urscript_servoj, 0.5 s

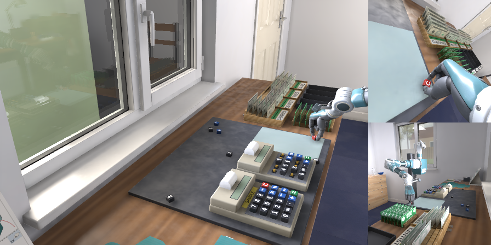R joints 81 110 -104 96 60 -39 51, 331 -652 783, 0 0 -100, 69 -72 0, 8, tips 15 29 124, 16 61 125, 6 44 74, -10 40 66, -21 39 59. Torso joints 591. Base. Camera 224 684 1413, 43 -80 -42, -88 -47 -1
servoj([1.4143, 1.9134, -1.8093, 1.6798, 1.0441, -0.6829, 0.8987])
rq_move(235)
set_thumb([0.015, 0.029, 0.124])
set_index([0.016, 0.061, 0.125])
set_middle([0.006, 0.044, 0.074])
set_ring([-0.010, 0.040, 0.066])
set_little([-0.021, 0.039, 0.059])
set_torso([0.591])
set_base([0.000, 0.000, 0.0000])

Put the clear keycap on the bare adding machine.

servoj([1.4146, 1.9168, -1.7881, 1.6935, 1.0419, -0.7145, 0.9051])
rq_move(255)
set_thumb([0.016, 0.044, 0.120])
set_index([0.017, 0.047, 0.121])
set_middle([0.006, 0.044, 0.069])
set_ring([-0.009, 0.040, 0.060])
set_little([-0.020, 0.039, 0.054])
